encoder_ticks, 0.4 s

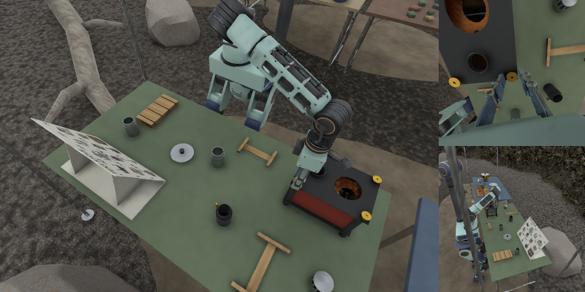R joints -19 60 57 79 -52 69 -18, 407 453 187, 1 -1 -100, 99 16 0, 37. Torso joints 356. Base. Camera 864 450 866, -50 -33 -80, -55 84 0
1834,2734,2699,2942,1456,2836,1841,37,356,0,0,2048

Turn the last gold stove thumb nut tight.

1863,2783,2782,2940,1375,2883,1321,37,356,0,0,2048
